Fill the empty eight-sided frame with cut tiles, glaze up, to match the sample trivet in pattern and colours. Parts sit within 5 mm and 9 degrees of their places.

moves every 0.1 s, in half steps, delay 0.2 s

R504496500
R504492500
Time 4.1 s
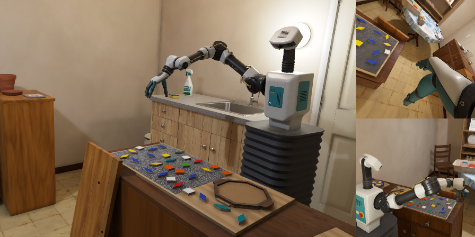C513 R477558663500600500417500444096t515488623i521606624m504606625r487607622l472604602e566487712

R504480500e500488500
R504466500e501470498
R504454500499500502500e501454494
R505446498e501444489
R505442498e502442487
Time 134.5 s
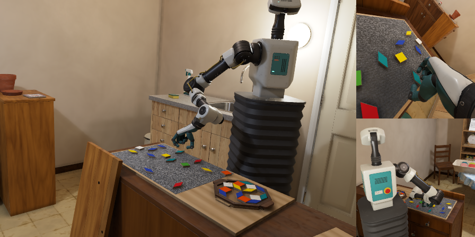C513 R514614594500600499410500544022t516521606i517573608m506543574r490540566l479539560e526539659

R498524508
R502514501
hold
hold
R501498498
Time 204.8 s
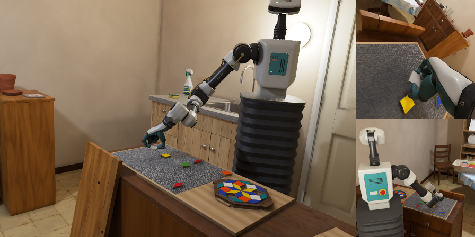C513 R484612573500600500400500509018t517524607i517568608m507544563r490541556l478542551e540558646

R593498385498442499500
R593498385498442499500
R593498385500442500500
R593498385500440500500
R593498385498440499500
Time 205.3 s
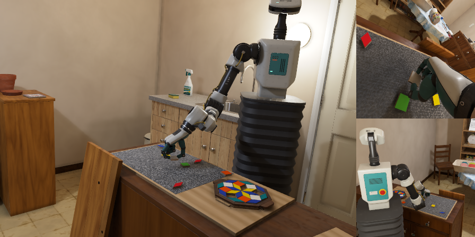C513 R508612543500600501409500458018t517524607i517568608m507545562r490543556l478542551e559568629

R592498387498442499500
R592498387498442499500
R592496387498442499500
R592496387498442499500
R588498390500444500500
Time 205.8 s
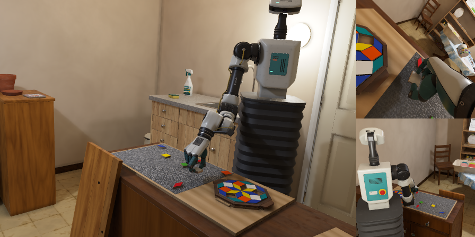C513 R531612512500600500444500417018t517524607i517568608m507545562r490543556l478542551e573566607

R581498400500448500500
R572498413498454499500
R559502431498464499500
R542508452498474499500
R526514470498482499500
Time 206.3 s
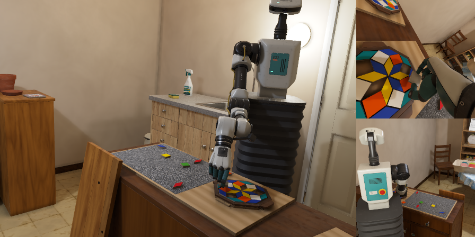C513 R551613487499600500484500401018t517524607i517568608m507545562r490543556l478542551e579554586

R514516485500490500500
R506512496
R504506500
hold
R501498503498500499500
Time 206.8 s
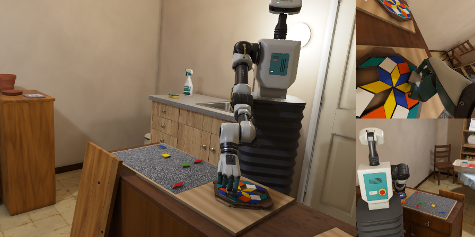C513 R555617482500600501493500400018t517524607i517568608m507545562r490543556l478542551e580549579

hold
hold
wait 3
R503496504
hold
R501496503
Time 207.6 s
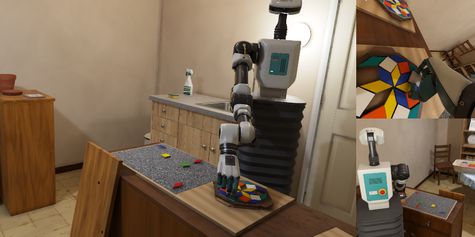C513 R555617482500600500493500400018t517524607i517568608m507545562r490543556l478542551e579549580

R501496503
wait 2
R502498501500498500500
R503502499500496500500
R503502499
R504502502
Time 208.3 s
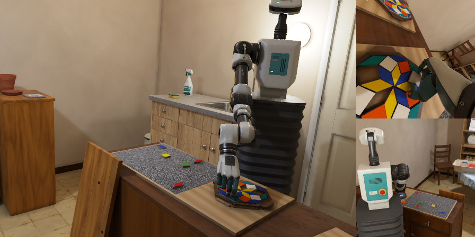C513 R555617482500600500495500400018t517524607i517568608m507545562r490543556l478542551e579548579

hold
hold
hold
Rt499504498i501494498
R502498501t500501500i500498500
Rt500499500i500501500
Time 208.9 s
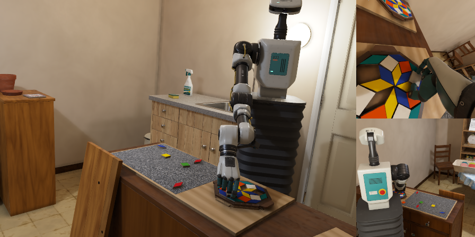C513 R555618482500600500495500400018t517524607i517569608m507545562r490543556l478542551e579548579

Rt500496500i500503500
R502486501
R501476503500498500500t500498500i500503500m500500501
R498472508500496500500t500501500m500499505r500499502l500499501
R494474517500492500500i500501500m500499506r500498506l501498505
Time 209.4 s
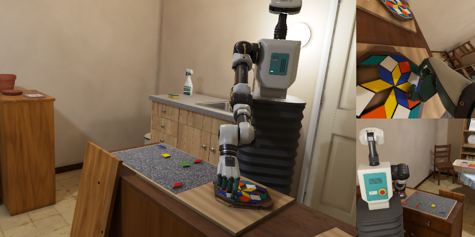C513 R555616482500600500496500400024t517520607i517572608m507545562r490543556l478542551e579549580

R483484538500482500500m500500506r500498504l500499504
R471490564500472500500m500500506r500498506l500500504
R456496592500458500500m500499505r500499505l500499504
R447496612500446500500m500499504
R439496624500440500500l501499503
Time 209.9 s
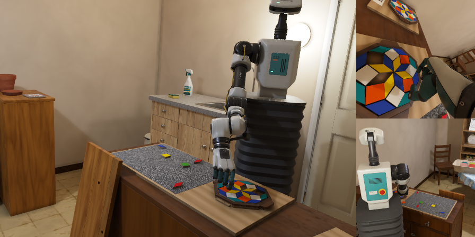C513 R549613495500600500516500401022t517521607i517573608m507544572r490540563l478540557e572558592

R436496629501438498500r500500501
R439496628501438498500
R438496630503436499500
R437496627503436499500
R436498629501438498500
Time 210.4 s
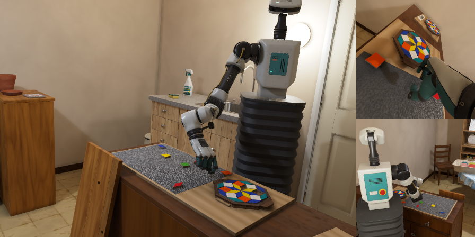C513 R532613527499600500565500424022t517521607i517573608m507543574r490540566l479539560e548560616

R436498629501438498500
R436496629501438498500
R433496630503438499500
R434496628503438499500
R434498628503438499500
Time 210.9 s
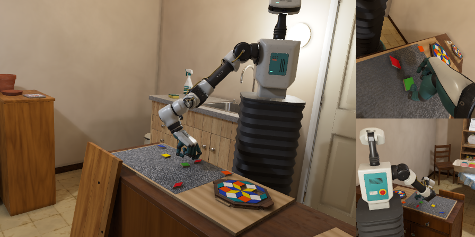C513 R516613560499600499596501470022t517521607i517573608m507543574r490540566l479539560e529549633

R434498628503440499500
R436498629503440499500
R437496627503440499500
R441496618500444500500
R447498607502448501500
